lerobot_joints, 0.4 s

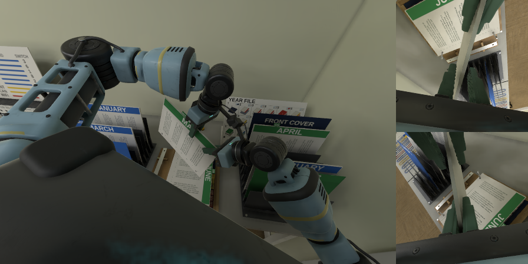R joints 52 4 -53 104 56 -67 -4, 388 167 281, 8 83 -55, 96 -21 -17, 5. L joints 115 39 -103 110 97 -102 -34, 406 229 322, -9 32 -94, -97 20 16, 21. Torso joints 503. Base. Head 30 45. Camera 103 41 680, 61 35 -71, 50 -87 0
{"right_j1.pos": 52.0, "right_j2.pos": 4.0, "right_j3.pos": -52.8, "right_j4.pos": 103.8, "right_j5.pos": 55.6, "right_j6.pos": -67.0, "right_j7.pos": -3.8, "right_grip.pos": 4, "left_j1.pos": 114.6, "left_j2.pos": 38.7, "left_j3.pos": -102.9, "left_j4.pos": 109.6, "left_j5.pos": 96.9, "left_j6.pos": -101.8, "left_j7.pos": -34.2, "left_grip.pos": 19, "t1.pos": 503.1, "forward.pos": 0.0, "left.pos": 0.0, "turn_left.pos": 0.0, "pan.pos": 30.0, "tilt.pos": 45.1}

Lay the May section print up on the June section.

{"right_j1.pos": 51.0, "right_j2.pos": 4.3, "right_j3.pos": -53.0, "right_j4.pos": 103.8, "right_j5.pos": 55.5, "right_j6.pos": -65.7, "right_j7.pos": -4.7, "right_grip.pos": 0, "left_j1.pos": 115.5, "left_j2.pos": 38.0, "left_j3.pos": -102.0, "left_j4.pos": 109.5, "left_j5.pos": 98.1, "left_j6.pos": -102.9, "left_j7.pos": -34.2, "left_grip.pos": 19, "t1.pos": 503.2, "forward.pos": 0.0, "left.pos": 0.0, "turn_left.pos": 0.0, "pan.pos": 30.0, "tilt.pos": 45.1}
